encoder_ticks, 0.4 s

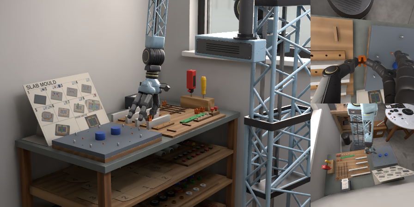R joints -8 59 9 121 23 1 -112, 529 180 961, -3 14 -99, -21 97 14, 15, tips 0 -20 175, 30 99 175, 0 18 177, -30 104 173. Torso joints 831. Base. Camera -1215 1608 1543, 75 -63 -23, -64 -76 -1
1959,2720,2154,3421,2308,2057,768,15,0,-20,175,30,99,175,0,18,177,-30,104,173,831,0,0,2048

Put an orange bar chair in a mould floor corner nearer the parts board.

1835,2723,2155,3404,2348,2052,850,0,0,-1,167,30,99,175,0,-10,164,-30,108,170,831,0,0,2048
